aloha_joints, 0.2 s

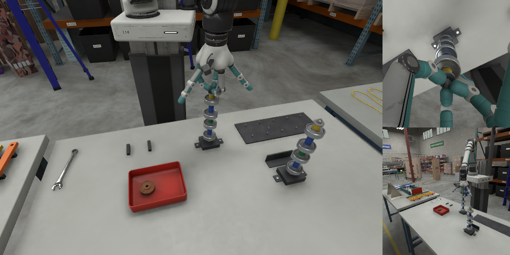R joints -37 27 111 0 41 -165, 454 300 240, 0 -1 -100, -92 -39 0, 12, tips 0 -14 132, 113 -36 129, 8 11 133, -8 11 133, -110 -36 132. Torso joints 767. Base. Camera 999 274 575, -74 -6 -67, -7 100 -1
[-0.651, 0.477, 1.942, -0.005, 0.724, -2.885, 0.07, 0.000, -0.014, 0.132, 0.113, -0.036, 0.129, 0.008, 0.011, 0.133, -0.008, 0.011, 0.133, -0.110, -0.036, 0.132, 0.767, 0.000, 0.000, 0.000]

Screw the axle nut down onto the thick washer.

[-0.651, 0.477, 1.942, -0.005, 0.724, -2.885, 0.00, 0.000, -0.011, 0.130, 0.110, -0.036, 0.132, 0.006, 0.008, 0.130, -0.006, 0.009, 0.130, -0.111, -0.036, 0.131, 0.767, 0.000, 0.000, 0.000]
